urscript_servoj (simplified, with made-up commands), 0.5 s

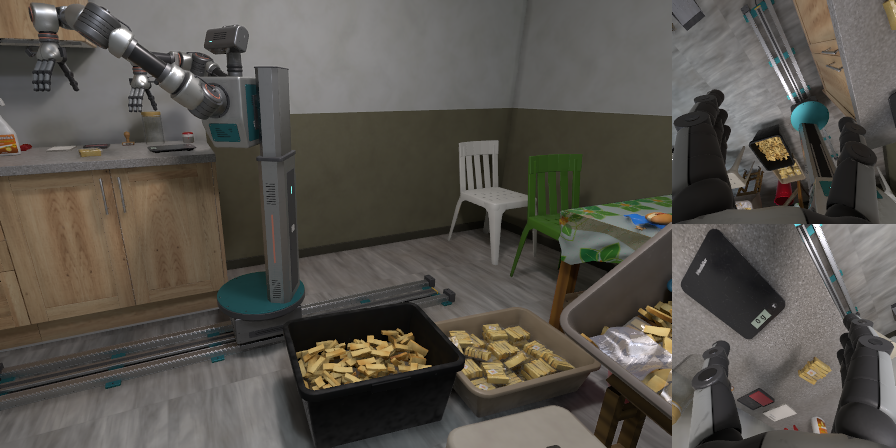R joints 118 21 -102 80 -64 93 147, 535 -69 1125, 0 0 -100, 0 100 0, 126, tips 0 -75 145, 23 74 147, 0 74 147, -23 74 147. L joints 140 39 -121 86 126 -97 129, 588 336 1217, 1 0 -100, 0 -100 0, 126, tips 0 76 145, 23 -74 147, 0 -74 147, -23 -74 147. Torso joints 646. Base. Camera -670 1656 1205, 16 -93 -33, -99 -17 0
right: servoj([2.0591, 0.3600, -1.7834, 1.3982, -1.1185, 1.6195, 2.5717])
right: rq_move(0)
right: set_thumb([0.000, -0.075, 0.145])
right: set_index([0.023, 0.074, 0.147])
right: set_middle([0.000, 0.074, 0.147])
right: set_ring([-0.023, 0.074, 0.147])
left: servoj([2.4410, 0.6753, -2.1093, 1.4989, 2.2043, -1.6927, 2.2503])
left: rq_move(0)
left: set_thumb([0.000, 0.076, 0.145])
left: set_index([0.023, -0.074, 0.147])
left: set_middle([0.000, -0.074, 0.147])
left: set_ring([-0.023, -0.074, 0.147])
set_torso([0.646])
set_base([0.000, 0.000, 0.0000])

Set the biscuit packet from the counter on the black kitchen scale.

right: servoj([2.0649, 0.3721, -1.7807, 1.4179, -1.1177, 1.6186, 2.5801])
left: servoj([2.4525, 0.6774, -2.1076, 1.5138, 2.2095, -1.6944, 2.2628])
set_base([0.071, 0.045, 0.1080])
